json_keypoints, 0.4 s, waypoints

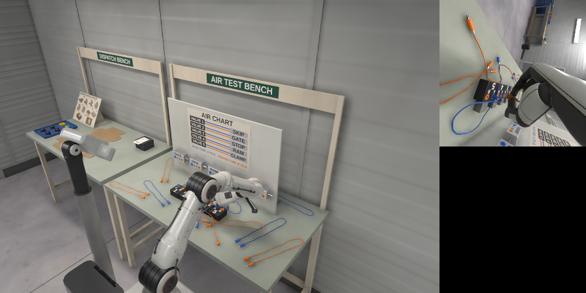R 689 214 999, 53 59 -61, -80 60 -11, 0, tips 26 51 154, 26 79 156, 9 64 89, -14 61 80, -31 59 72. Base. Camera -374 -674 2063, 68 57 -46, 64 -77 -2
{"arm": {"points": [625.9, 142.9, 1071.3, 697.4, 208.2, 999.7, 681.5, 220.2, 997.5], "thumb": [25.6, 51.0, 154.4], "index": [26.0, 78.5, 156.5], "middle": [9.4, 64.2, 88.8], "ring": [-14.3, 61.3, 79.5], "little": [-31.3, 59.3, 71.8]}, "base": [0.0, 0.0, 0.000]}

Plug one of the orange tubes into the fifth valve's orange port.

{"arm": {"points": [638.7, 172.3, 1047.6, 727.0, 239.2, 1000.3, 713.6, 254.7, 1001.6], "thumb": [27.8, 71.6, 143.4], "index": [29.9, 59.9, 144.8], "middle": [9.4, 64.0, 88.4], "ring": [-14.7, 61.5, 78.7], "little": [-30.9, 59.1, 72.1]}}
